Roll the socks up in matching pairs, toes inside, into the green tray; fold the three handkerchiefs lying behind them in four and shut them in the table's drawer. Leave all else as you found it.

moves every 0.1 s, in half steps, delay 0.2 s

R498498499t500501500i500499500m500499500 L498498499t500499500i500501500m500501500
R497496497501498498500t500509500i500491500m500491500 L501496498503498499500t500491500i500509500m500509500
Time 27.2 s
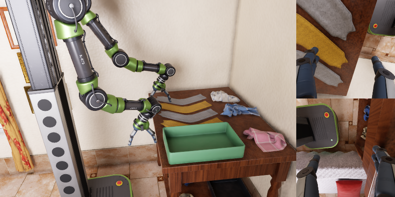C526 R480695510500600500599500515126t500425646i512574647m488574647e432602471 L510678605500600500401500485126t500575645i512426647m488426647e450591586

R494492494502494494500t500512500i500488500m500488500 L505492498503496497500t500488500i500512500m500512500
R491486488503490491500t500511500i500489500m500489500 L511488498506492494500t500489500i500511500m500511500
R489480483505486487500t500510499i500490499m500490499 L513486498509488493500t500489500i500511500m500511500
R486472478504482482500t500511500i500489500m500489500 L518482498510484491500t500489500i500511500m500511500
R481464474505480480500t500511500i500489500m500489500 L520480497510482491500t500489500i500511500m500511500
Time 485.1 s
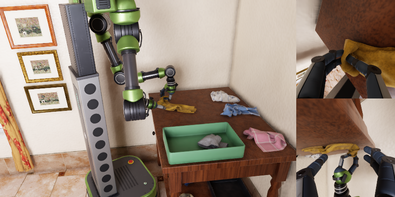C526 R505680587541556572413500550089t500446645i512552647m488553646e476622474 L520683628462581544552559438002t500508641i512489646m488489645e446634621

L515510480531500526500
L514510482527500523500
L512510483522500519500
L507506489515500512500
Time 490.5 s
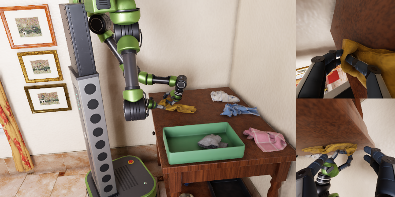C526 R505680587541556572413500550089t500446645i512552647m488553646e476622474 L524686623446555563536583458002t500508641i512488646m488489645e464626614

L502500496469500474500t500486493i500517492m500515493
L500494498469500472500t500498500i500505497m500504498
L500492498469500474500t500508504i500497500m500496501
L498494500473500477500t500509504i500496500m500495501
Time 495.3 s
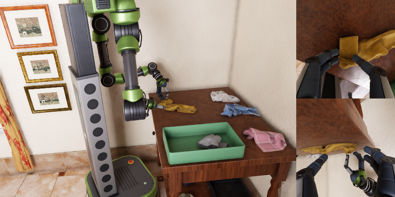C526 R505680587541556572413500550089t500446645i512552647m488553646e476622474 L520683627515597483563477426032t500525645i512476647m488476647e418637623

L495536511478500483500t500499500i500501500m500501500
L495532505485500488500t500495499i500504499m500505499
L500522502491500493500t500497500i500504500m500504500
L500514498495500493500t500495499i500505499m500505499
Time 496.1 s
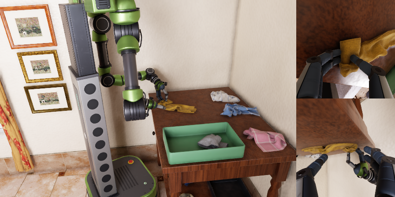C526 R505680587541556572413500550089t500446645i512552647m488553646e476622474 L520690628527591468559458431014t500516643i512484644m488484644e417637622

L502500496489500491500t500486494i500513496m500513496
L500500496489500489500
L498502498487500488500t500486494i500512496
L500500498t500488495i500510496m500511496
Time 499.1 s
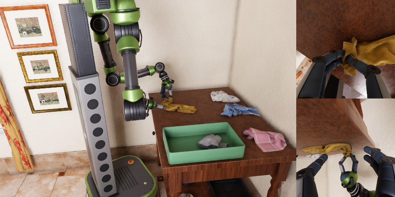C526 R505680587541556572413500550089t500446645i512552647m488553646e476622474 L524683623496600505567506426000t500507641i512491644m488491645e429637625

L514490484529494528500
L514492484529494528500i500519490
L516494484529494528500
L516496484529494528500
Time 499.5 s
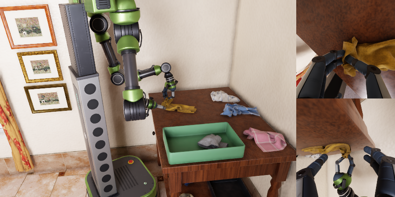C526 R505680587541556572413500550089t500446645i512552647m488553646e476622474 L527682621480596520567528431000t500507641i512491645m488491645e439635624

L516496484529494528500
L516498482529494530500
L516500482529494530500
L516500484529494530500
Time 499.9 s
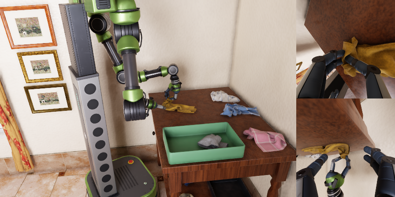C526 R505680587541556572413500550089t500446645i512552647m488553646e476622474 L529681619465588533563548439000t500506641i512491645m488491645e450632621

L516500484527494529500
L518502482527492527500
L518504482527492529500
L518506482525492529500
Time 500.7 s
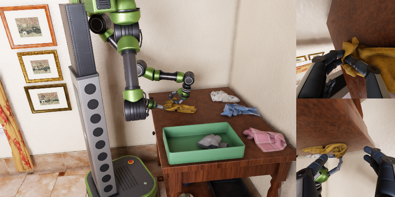C526 R506680587541556572413500550089t500446645i512552647m488553646e476622474 L534682614438560550546580462000t500506640i512491645m488491645e477618611

hold
hold
hold
hold
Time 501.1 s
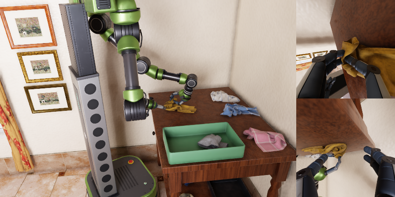C526 R505680587541556572413500550089t500446645i512552647m488553646e476622474 L535682614434555552543584466000t500506640i512491645m488491645e483612609

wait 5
L502500496493504491500
L507502491484508482500
L509504489479508475500
L509504491475506471500t500481489i500520490
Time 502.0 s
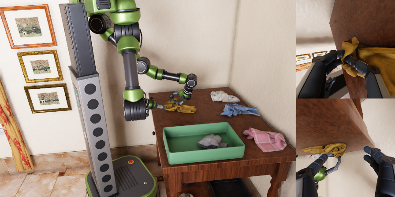C526 R505680587541556572413500550089t500446645i512552647m488553646e476622474 L535683613436557552544582464000t500506640i512491645m488491645e483612609

L507498493472502466500t500487494i500514493m500515493
L504494497470500464500t500500501i500503499m500503499
L500492498472500468500t500509504i500495501m500495501
L498494502477500473500t500510505i500494502m500494502
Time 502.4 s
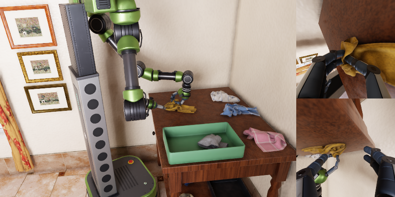C526 R505680587541556572413500550089t500446645i512552647m488553646e476622474 L537684612448572545555569453000t500506641i512491645m488490645e474619612

L496496502481500477500t500510504i500494501m500494501
L496498502481500477500t500505502
L498500500479500475500t500501500i500499500m500499500
L498500500475500471500t500501500i500498500m500498500
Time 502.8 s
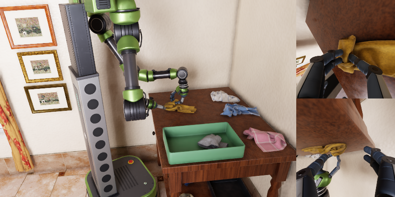C526 R505680587541556572413500550089t500446645i512552647m488553646e476622474 L538683611460585535564553445015t500517646i512485647m488485647e465626616

L500500498475500471500i500499500m500499500
L500498498475500471500t500503500i500497500m500497500
L500498498477500473500
L500498498479500475500t500503500i500497500m500497500
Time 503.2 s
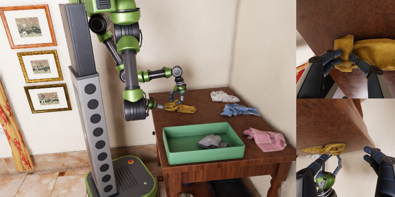C526 R505680587541556572413500550089t500446645i512552647m488553646e476622474 L538684611473593524571536439018t500518646i512483647m488483647e456630619

L500498498481500477500t500503500i500496500m500497500
L500496498482500480500i500497500m500497500
hold
L500498500
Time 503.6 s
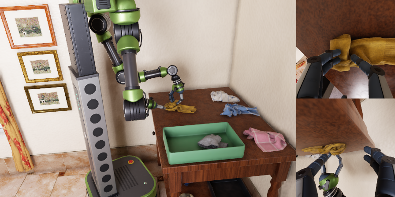C526 R505680587541556572413500550089t500446645i512552647m488553646e476622474 L539683610485598513574519436025t500522646i512479647m488480647e449633621

hold
hold
hold
hold
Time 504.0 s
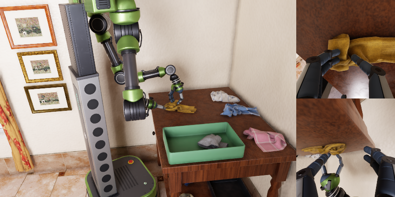C526 R505680587541556572413500550089t500446645i512552647m488553646e476622474 L539683610490599509575514435027t500522646i512478647m488478647e446634622

L496492502490500487500t500501500i500499500m500499500
L494486503481498477500
L489476507479498473500
L485470510482500480500t500503500i500498500m500498500
L474470519488500486500
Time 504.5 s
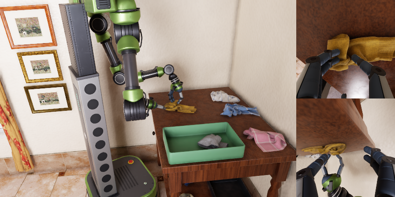C526 R505680587541556572413500550089t500446645i512552647m488553646e476622474 L539682610496600503576505435029t500523646i512478647m488477647e443634622

L464476528489500489500t500503500i500497500m500497500
L460492533486500484500
L460504533481500477500t500502500i500497500m500497500
L462512532475500471500
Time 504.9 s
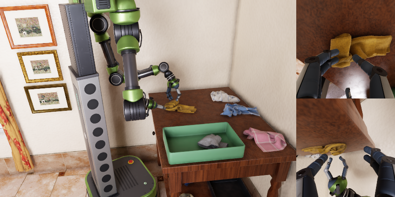C526 R505680587541556572413500550089t500446645i512552647m488553646e476622474 L536678613505600496576494435034t500526646i512475647m488475647e436636624

L464514528475500471500
L473512521483500478500
hold
hold
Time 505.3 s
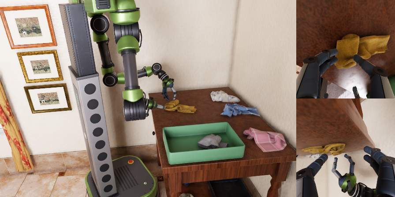C526 R505680587541556572413500550089t500446645i512552647m488553646e476622474 L531680617519597484574475437038t500528646i512473647m488473647e424637624

L498500502498500498500
hold
hold
hold
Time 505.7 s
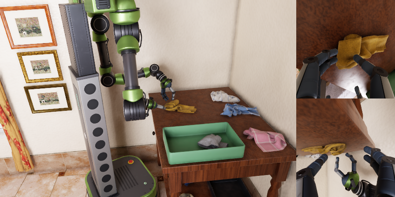C526 R505680587541556572413500550089t500446645i512552647m488553646e476622474 L530681618522596481573471438038t500528646i512473647m488473647e420637623

L494506501495500493500t500502500i500499500m500499500
L492512503488500486500
L487518505482500480500
L487522505481500477500t500502500i500498500m500498500
L489528505484498482500
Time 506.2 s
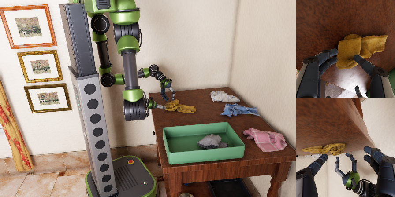C526 R505680587541556572413500550089t500446645i512552647m488553646e476622474 L529681618525595479572468438040t500529646i512472647m488472647e418637623

L494534503490498487500t500499500i500500499m500500499
L496530502i500501500m500501500
L498522500497500496500i500501500m500501500
L500512500t500495499i500504500m500504500
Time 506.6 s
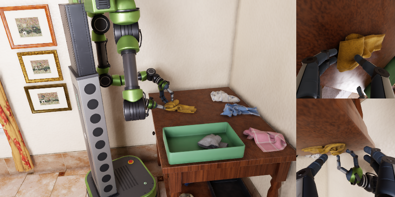C526 R505680587541556572413500550089t500446645i512552647m488553646e476622474 L528685619534589471568455442042t500530646i512471647m488471647e414637622

L500508498498500498500t500496500i500503500
L502506498496500498500t500493498i500504499m500504499
L502504496497500496500t500487496i500510498m500510498
L502502496495500493500t500497500i500502500m500502500
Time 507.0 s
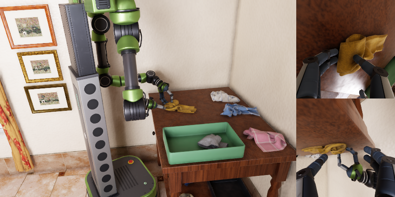C526 R505680587541556572413500550089t500446645i512552647m488553646e476622474 L528688619536588469567453443035t500526646i512474647m488474647e414637622

L502502496495500493500t500491497i500507498m500508498
L502500496495500493500t500484494i500514496m500514496
Lt500478490i500518494m500519494
L502500496497500496500i500515495
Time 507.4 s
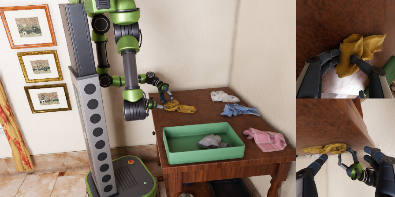C526 R505680587541556572413500550089t500446645i512552647m488553646e476622474 L529689618538586467566450444022t500519644i512479646m488480646e414637622

L502500498497500496500t500489496i500510497m500510497
L502500496495500495500t500491497i500508498m500507498
L502500498495500495500t500493499i500506499m500506499
L500500498497500496500t500495499i500505499m500504499
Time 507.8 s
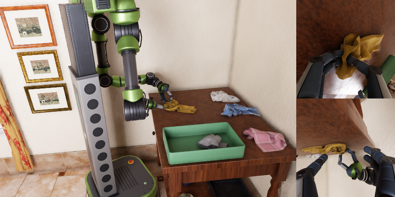C526 R505680587541556572413500550089t500446645i512552647m488553646e476622474 L529689617540585466565447445004t500509641i512488643m488488644e414637622

Lt500497500i500503500m500503500
Lt500499500i500502500m500502500
Lt500497499i500504499m500503499
Lt500487494i500512496m500511496
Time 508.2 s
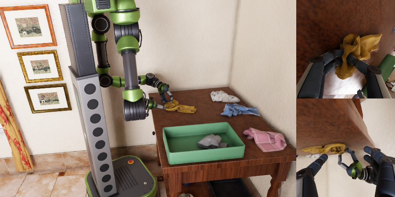C526 R505680587541556572413500550089t500446645i512552647m488553646e476622474 L530689617542583464564444446005t500510643i512487645m488488645e414637622

Lt500477487i500520491m500520491
Lt500476485i500521490m500521490
hold
Lt500476486
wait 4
L493498507504500502500
L484496514505500507500
L473494523511502511500
L464492530512502514500
L453490539514502516500
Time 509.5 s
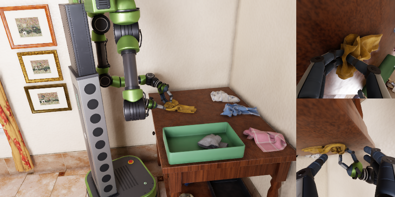C526 R505680587541556572413500550089t500446645i512552647m488553646e476622474 L529689618542584465564446446002t500508642i512488645m488489645e414637621

L444490546516500518500
L442488547516500518500
L448488544516500520500
L464486530518500520500
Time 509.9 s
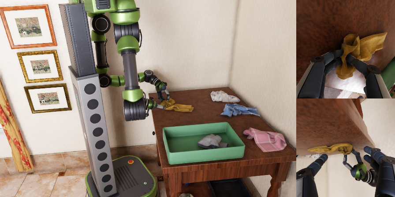C526 R505680587541556572413500550089t500446645i512552647m488553646e476622474 L523688623534589470567455442002t500508642i512488645m488489645e411637620

L480486516518498520500
L493486505518498520500
L502484500518498520500m500520490
L504484497518498520500
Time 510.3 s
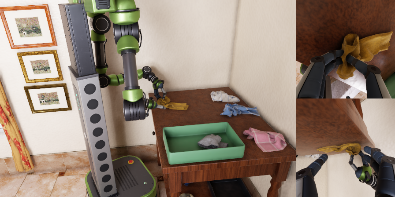C526 R505680587541556572413500550089t500446645i512552647m488553646e476622474 L516686629525594479572467438002t500508642i512488645m488489645e410637619

L507484495517498522500
L507484495517498522500
L507484495517498522500
L509484495518500520500
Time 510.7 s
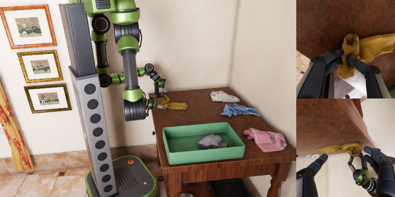C526 R505680587541556572413500550089t500446645i512552647m488553646e476622474 L516684629514598488575481437002t500508642i512488645m488489645e413637621

L509486493518500520500i500522489
L511486491518498520500
L511488491517498522500
L513486490518498520500
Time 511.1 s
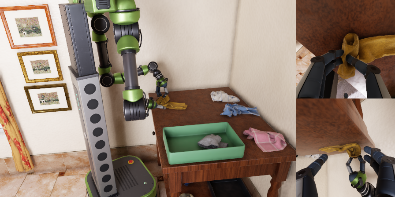C526 R505680587541556572413500550089t500446645i512552647m488553646e476622474 L518682628503600497577496436002t500508642i512488646m488489645e419637623

L513488490517498522500
L513488490518498520500
L515490490518498520500m500521490
L516492488518500520500
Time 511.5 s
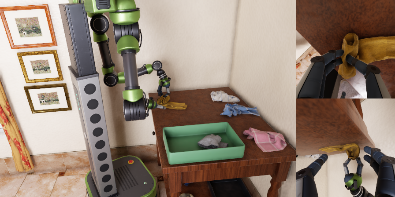C526 R505680587541556572413500550089t500446645i512552647m488553646e476622474 L519680627491599507577511437002t500507642i512488646m488489645e426637624

L516492488517500522500
L516492488517498522500
L518492488515498522500
L518494488516498520500
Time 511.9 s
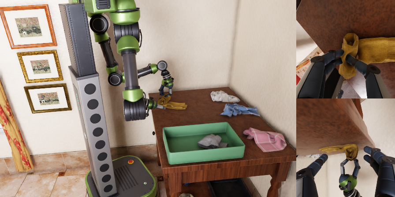C526 R505680587541556572413500550089t500446645i512552647m488553646e476622474 L522679626480597516575525439002t500507642i512488646m488489645e435636624

L518494488516498520500
L517496490518498520500
L520496488517498522500
L520498488517498522500
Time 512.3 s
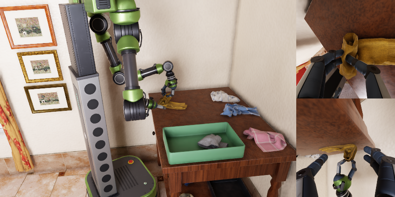C526 R505680587541556572413500550089t500446645i512552647m488553646e476622474 L524678624469592524572539443002t500507642i512488646m488488646e444634623

L520498486517500522500
L520500488516498520500
L520500488516498520500
L520502488516498520500
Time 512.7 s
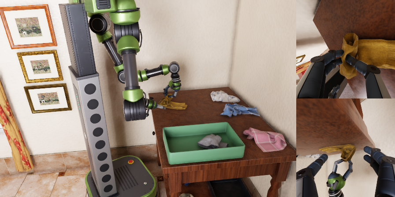C526 R505680587541556572413500550089t500446645i512552647m488553646e476622474 L527678622458585532567553448002t500507641i512488646m488488646e453631621

L522502487517498522500
L522502487517498522500
L522502487515498522500
L522504487516498520500
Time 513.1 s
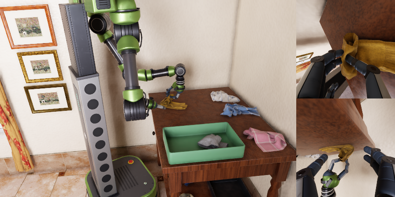C526 R505680587541556572413500550089t500446645i512552647m488553646e476622474 L530678621448576539561564454001t500506641i512487646m488488646e463627618

L522506487516498520500
L524508487516498520500
L522508487514498520500
L518508488512500518500
